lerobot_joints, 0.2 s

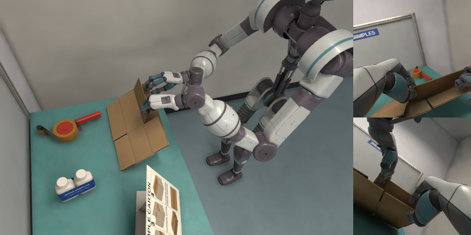R joints 15 34 -34 121 -50 -48 73, 657 -164 160, 83 -7 -55, 55 0 83, 26, tips 22 35 153, 30 81 155, 6 81 155. L joints 33 12 -27 111 10 -66 36, 723 -23 186, 34 -35 -87, -93 4 -37, 0, tips 22 -50 153, 30 -67 154, 6 -68 155. Torso joints 563. Base. Camera 974 701 1137, -30 -53 -79, -93 36 11
{"right_j1.pos": 14.7, "right_j2.pos": 34.3, "right_j3.pos": -34.3, "right_j4.pos": 120.5, "right_j5.pos": -50.0, "right_j6.pos": -48.3, "right_j7.pos": 73.4, "right_grip.pos": 22, "right_thumb_x.pos": 21.7, "right_thumb_y.pos": 35.2, "right_thumb_z.pos": 153.4, "right_index_x.pos": 29.7, "right_index_y.pos": 81.5, "right_index_z.pos": 155.0, "right_middle_x.pos": 5.7, "right_middle_y.pos": 80.9, "right_middle_z.pos": 155.1, "left_j1.pos": 32.8, "left_j2.pos": 12.2, "left_j3.pos": -27.5, "left_j4.pos": 110.6, "left_j5.pos": 9.6, "left_j6.pos": -65.8, "left_j7.pos": 36.5, "left_grip.pos": 0, "left_thumb_x.pos": 21.8, "left_thumb_y.pos": -49.9, "left_thumb_z.pos": 152.9, "left_index_x.pos": 30.5, "left_index_y.pos": -67.1, "left_index_z.pos": 154.4, "left_middle_x.pos": 6.3, "left_middle_y.pos": -67.9, "left_middle_z.pos": 154.6, "t1.pos": 563.4, "forward.pos": 0.0, "left.pos": 0.0, "turn_left.pos": 0.0}

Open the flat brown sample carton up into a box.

{"right_j1.pos": 15.9, "right_j2.pos": 33.5, "right_j3.pos": -34.6, "right_j4.pos": 116.9, "right_j5.pos": -51.4, "right_j6.pos": -46.6, "right_j7.pos": 75.5, "right_grip.pos": 21, "right_thumb_x.pos": 21.8, "right_thumb_y.pos": 34.9, "right_thumb_z.pos": 153.4, "right_index_x.pos": 29.7, "right_index_y.pos": 81.4, "right_index_z.pos": 155.0, "right_middle_x.pos": 5.7, "right_middle_y.pos": 80.9, "right_middle_z.pos": 155.1, "left_j1.pos": 32.6, "left_j2.pos": 12.2, "left_j3.pos": -27.5, "left_j4.pos": 110.5, "left_j5.pos": 9.6, "left_j6.pos": -65.6, "left_j7.pos": 36.5, "left_grip.pos": 0, "left_thumb_x.pos": 25.6, "left_thumb_y.pos": -81.0, "left_thumb_z.pos": 138.6, "left_index_x.pos": 29.0, "left_index_y.pos": -47.7, "left_index_z.pos": 145.8, "left_middle_x.pos": 6.7, "left_middle_y.pos": -57.2, "left_middle_z.pos": 149.6, "t1.pos": 564.5, "forward.pos": 0.0, "left.pos": 0.0, "turn_left.pos": 0.0}
